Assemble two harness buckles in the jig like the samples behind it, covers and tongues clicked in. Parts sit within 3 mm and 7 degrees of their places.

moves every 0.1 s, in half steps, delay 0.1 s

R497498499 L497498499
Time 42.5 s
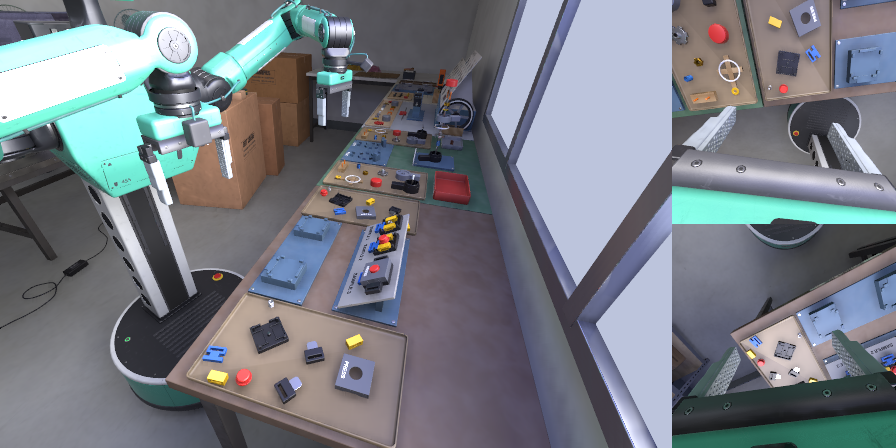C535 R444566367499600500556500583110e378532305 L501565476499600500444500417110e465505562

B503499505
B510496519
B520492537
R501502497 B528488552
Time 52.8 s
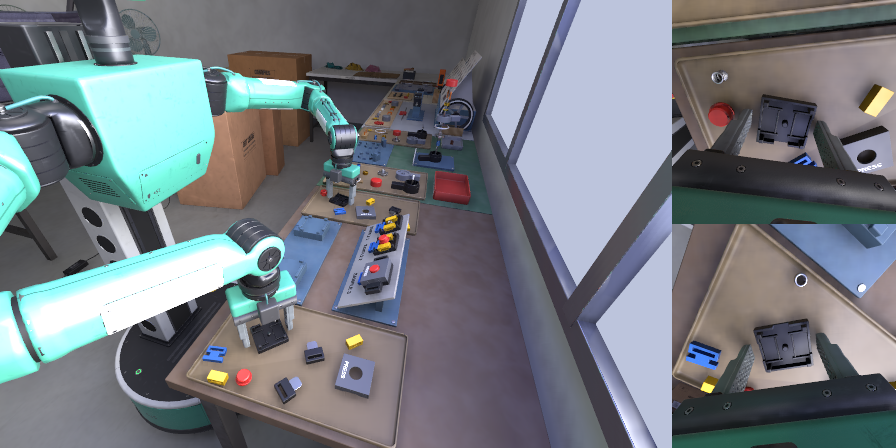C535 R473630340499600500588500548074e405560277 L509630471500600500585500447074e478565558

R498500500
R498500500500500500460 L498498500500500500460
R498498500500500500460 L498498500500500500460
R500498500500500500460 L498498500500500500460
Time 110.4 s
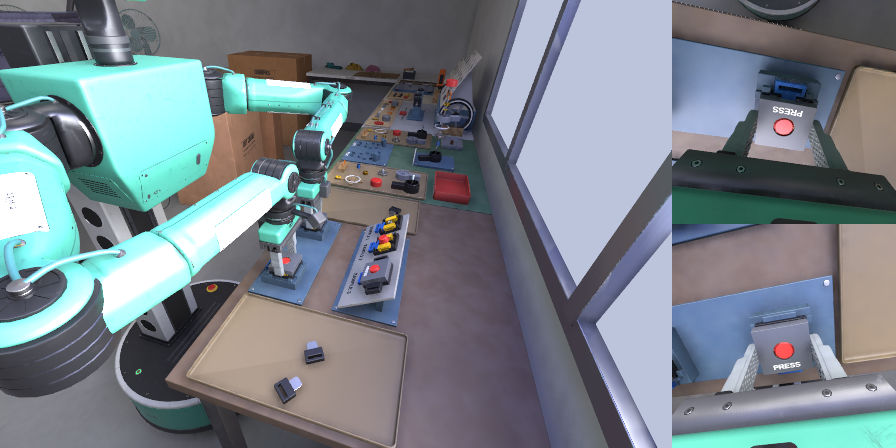C535 R476620380501600502472502404059e435564296 L489620425500600501528499596059e502560516

hold
R498504500 L500500502
hold
hold
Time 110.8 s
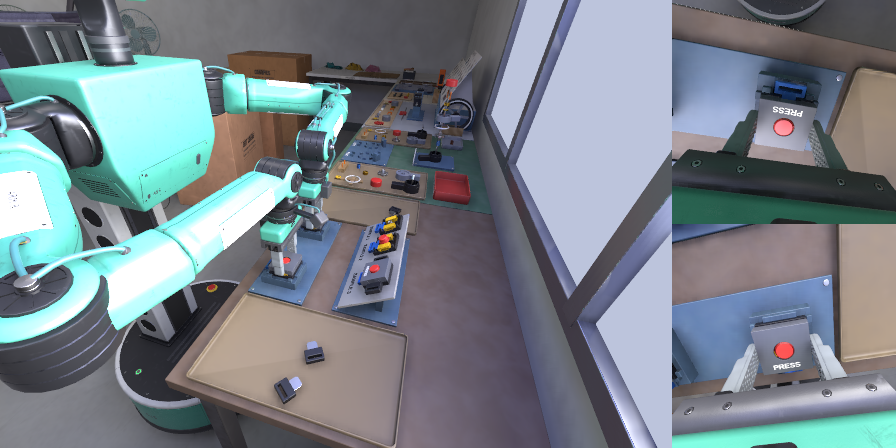C535 R476620380500600501472501404059e435564296 L489620425499600500528500596059e502560517

R498498500
R498494500
R498490500
R498488502
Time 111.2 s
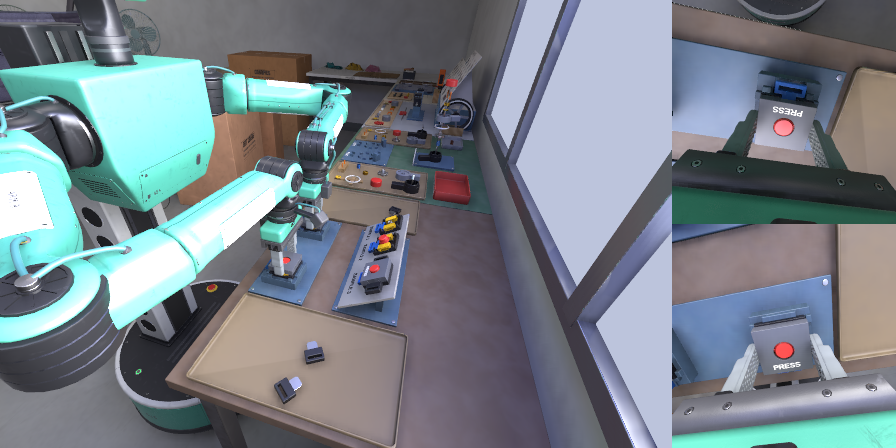C535 R476620380499600501472500404059e435563296 L489620425498600500528500596059e502560517

R498490502
hold
hold
hold
R498500500502500494500
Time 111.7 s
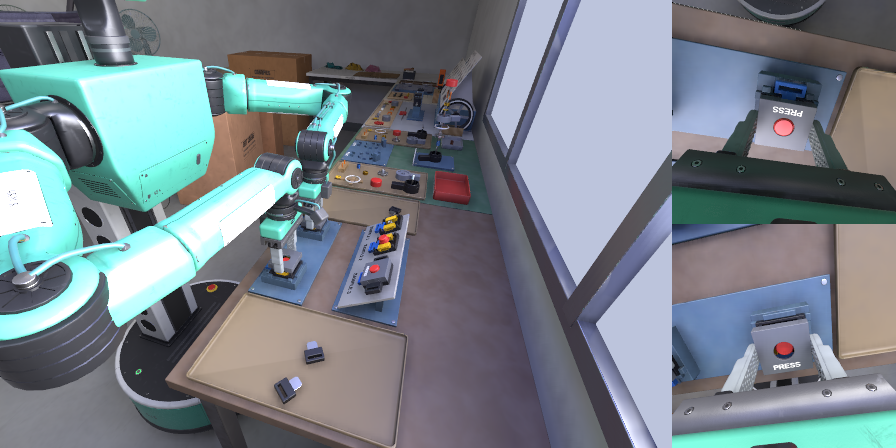C535 R476619380499600501472500404059e435563296 L489620425498600500528500596059e502560517

R496500500505500488500
R496502500
R498504500
R498506502
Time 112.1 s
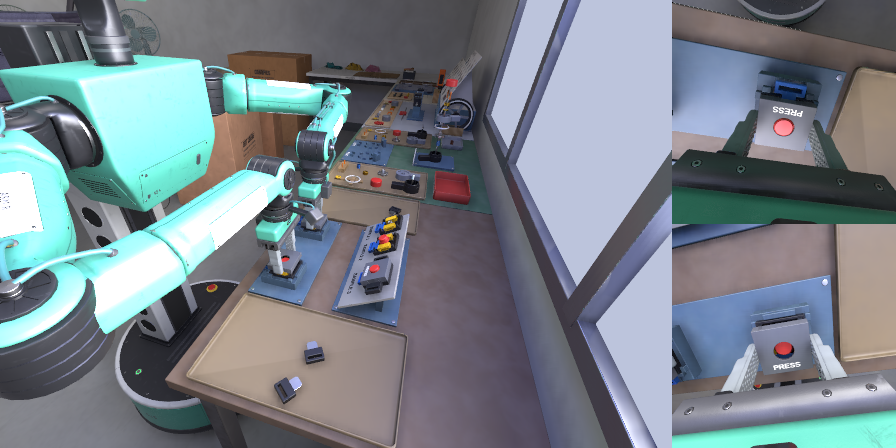C535 R476619380505600503472504404059e433564294 L489620425499600500528500596059e502560517

R498504502
R498502500
hold
R500500502
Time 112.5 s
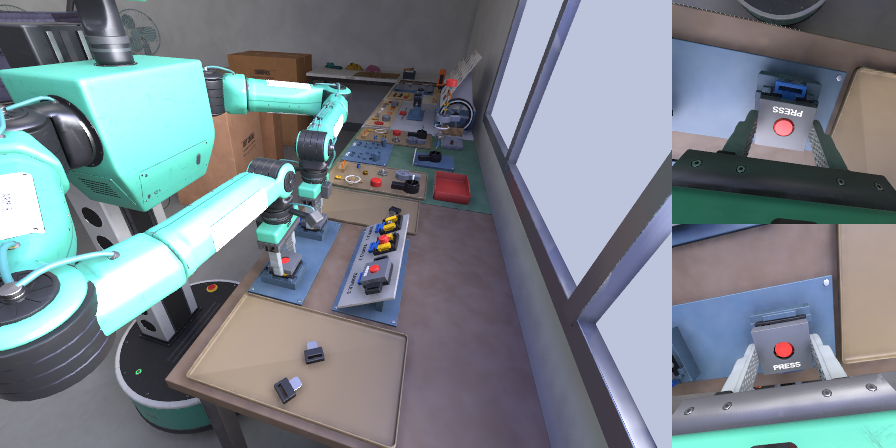C535 R476620380505600503472504404059e433564294 L489620425498600500528500596059e502560517

R502498504
hold
hold
R498500500498500502500
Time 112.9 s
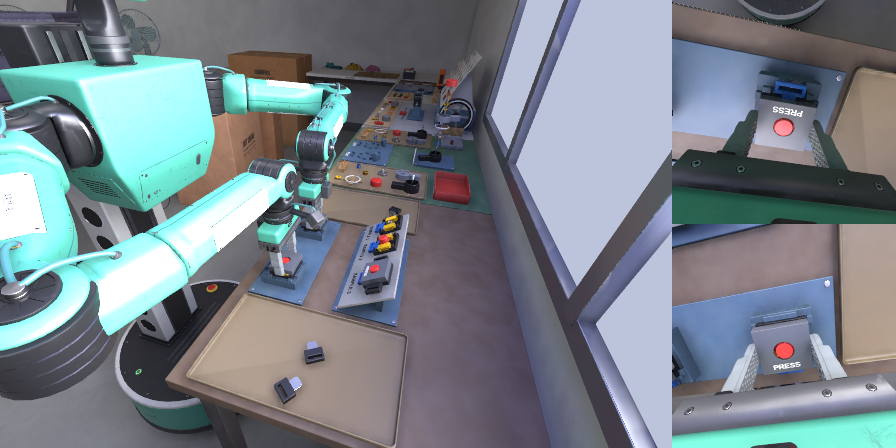C535 R476620380504600503472504404059e433564295 L489620425498600500528500596059e502560517

R498502500496500506500
R498502502496500506500
R498502502496500506500
R498504500
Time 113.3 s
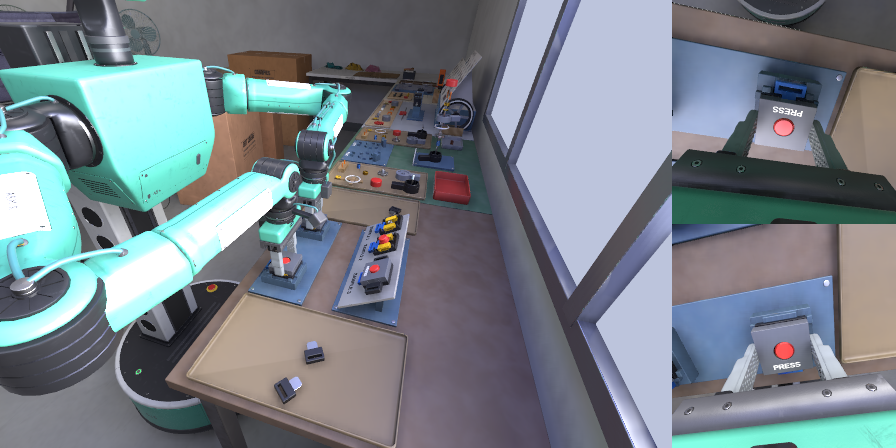C535 R476620380501600501472501404059e435564296 L489620425499600500528500596059e502560517

hold
hold
hold
R498498500
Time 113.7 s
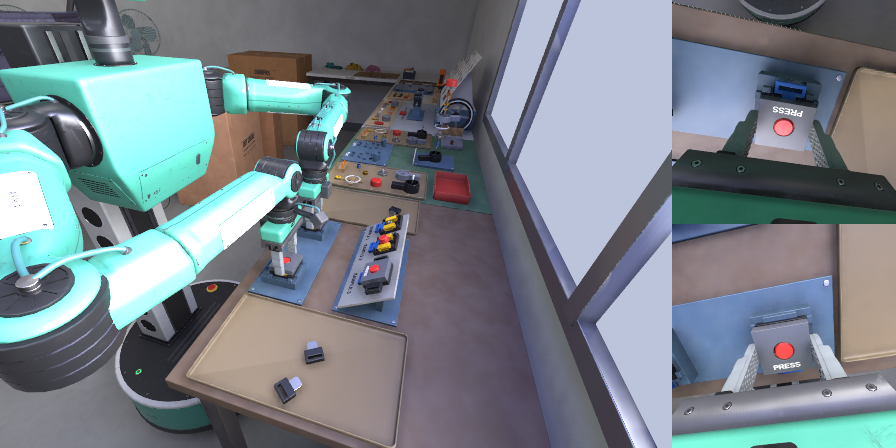C535 R476620380500600501472501404059e435564296 L489620425499600500528500596059e502560517

R498494500
R498490502
R498488502
R498490500
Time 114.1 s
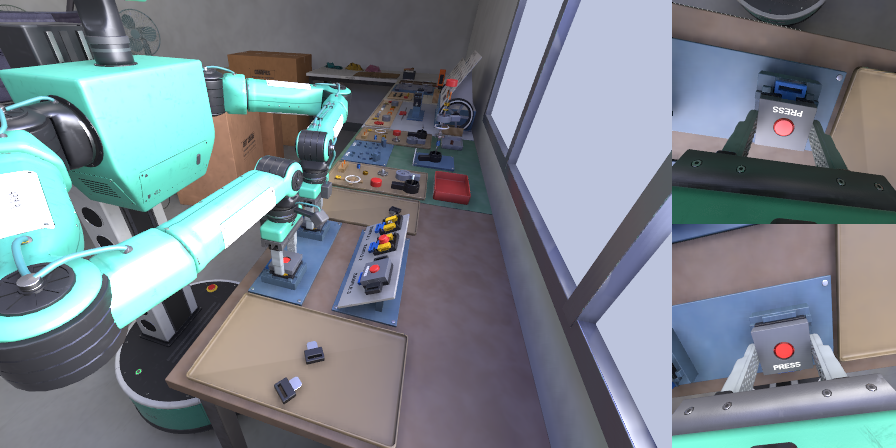C535 R476619380499600500472500404059e436563296 L489620425498600500528500596059e502560517

hold
hold
hold
R498498502494500496500
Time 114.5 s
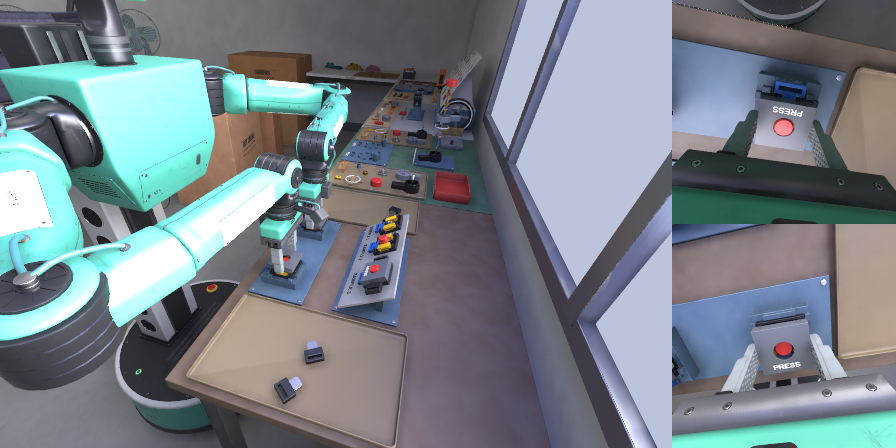C535 R476619380500600500472500404059e436563296 L489620425499600500528500596059e502560517

R498500504489500493500
R498502504492500495500
R498504502
R498504500
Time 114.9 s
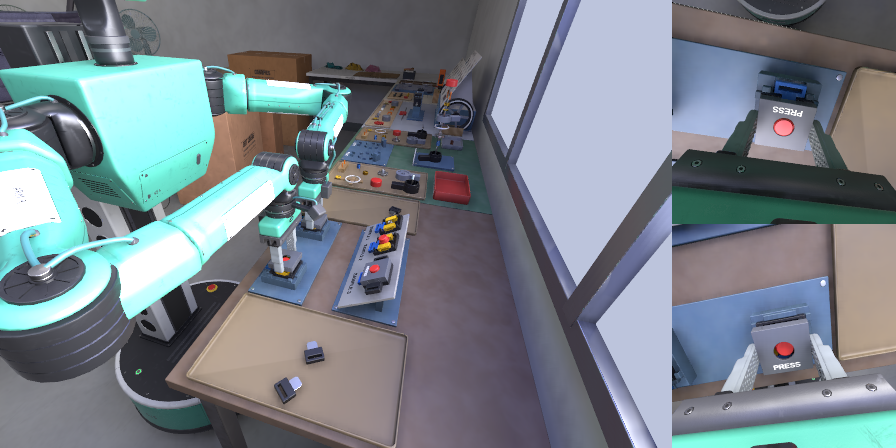C535 R476620380503600495472496404059e437562298 L489620425499600500528500596059e502560517

R498504500
R498502500
hold
R498500500
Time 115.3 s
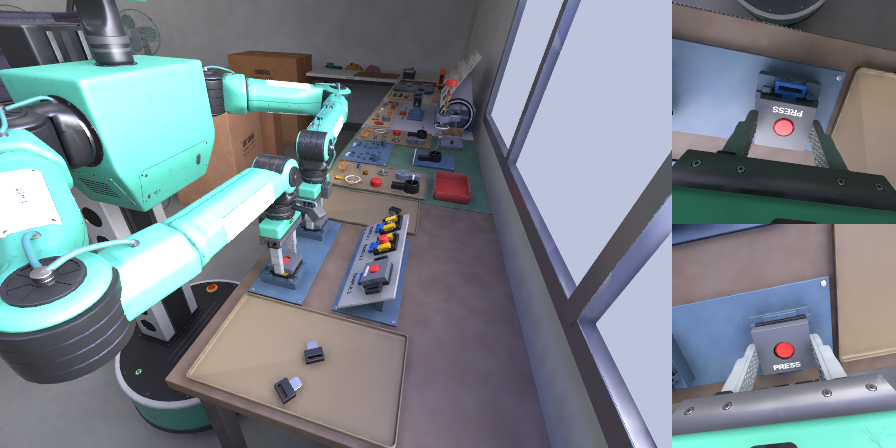C535 R476620380503600495472496404059e437563298 L489620425499600500528500596059e502560517

R500500498
hold
hold
R498500502502500502500
R498500502506500504500
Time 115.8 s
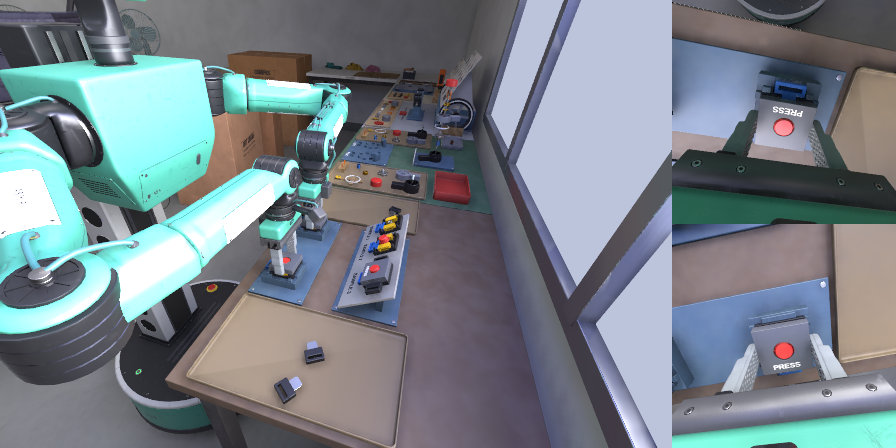C535 R476620380503600495472496404059e437563297 L489620425499600500528500596059e502560517

R498502500508500503500
R498502500506500504500
R498502502
hold
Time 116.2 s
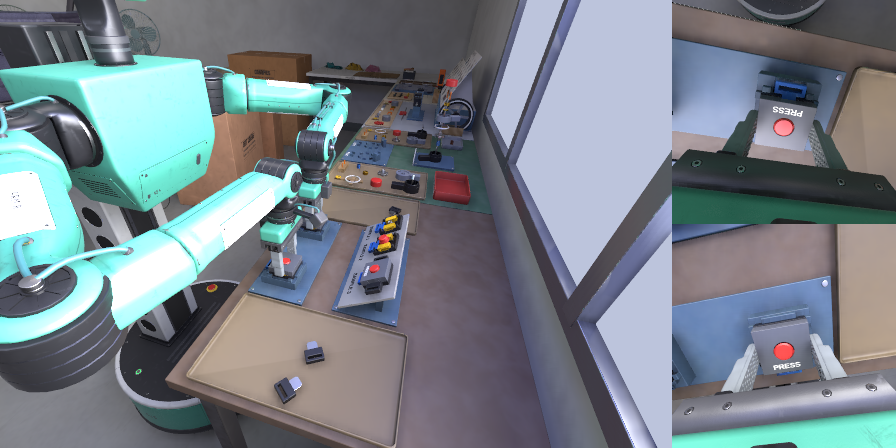C535 R476621380500600500472500404059e435564296 L489620425499600500528500596059e502560517

hold
hold
R498502500 L498502502
R498504500 L498506502
R498510500 L498510502
